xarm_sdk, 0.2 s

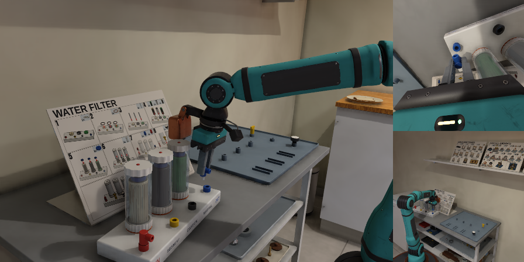R 480 165 98, 14 2 -99, -6 100 1, 16. Camera 10 891 461, 54 -79 -28, -82 -57 4
arm.set_servo_cartesian([479.6, 165.0, 98.5, 179.5, 8.2, -176.9])
arm.set_gripper_position(127)

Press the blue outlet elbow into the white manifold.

arm.set_servo_cartesian([475.3, 166.3, 94.5, 180.0, 8.2, -176.3])
arm.set_gripper_position(67)
